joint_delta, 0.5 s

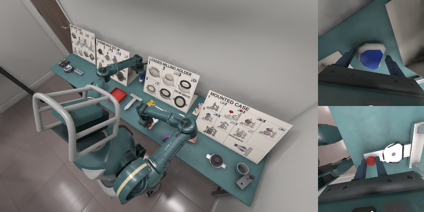R joints 95 2 -105 108 -90 75 5, 303 63 39, 1 0 -100, 98 18 1, 27. L joints 91 46 -110 49 103 -76 151, 574 452 30, 0 0 -100, -50 -87 0, 88. Torso joints 380. Base. Camera 122 -375 947, 31 46 -83, 72 -69 -11

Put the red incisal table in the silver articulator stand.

R499502499502499499500511 L500500500501500500500469
